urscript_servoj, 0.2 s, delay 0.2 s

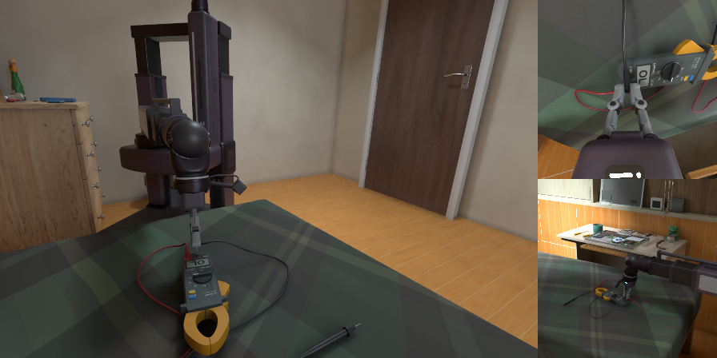R joints -43 79 79 -2 -80 -80, 542 457 65, 15 9 -98, 82 55 17, 8. Torso joints 237. Camera 961 713 330, -93 -24 -28, -26 97 3
servoj([-0.7573, 0.079, 0.079, -0.0328, -1.3988, -1.4044])
rq_move(227)
set_torso([0.237])

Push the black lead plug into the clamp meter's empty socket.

servoj([-0.7565, 0.079, 0.079, -0.0317, -1.3992, -1.4053])
rq_move(255)
set_torso([0.235])
